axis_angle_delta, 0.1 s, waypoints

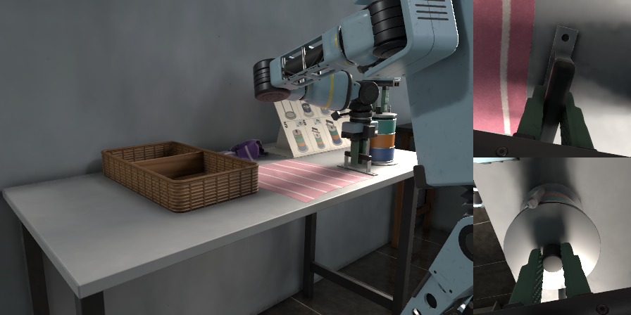R 442 -48 182, 0 -2 -100, 92 38 -1, 21. L 352 89 33, 1 1 -100, 25 -97 -1, 17. Base. Camera -628 793 304, 93 -30 -22, -30 -95 0

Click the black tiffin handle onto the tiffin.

right position: -0.1 0.0 -0.3; gripper: 0.0
left position: 0.0 0.0 0.1; rotation: 0.05 -0.15 0.99 0.8; gripper: 0.0
base: 0.0 0.0 0.0
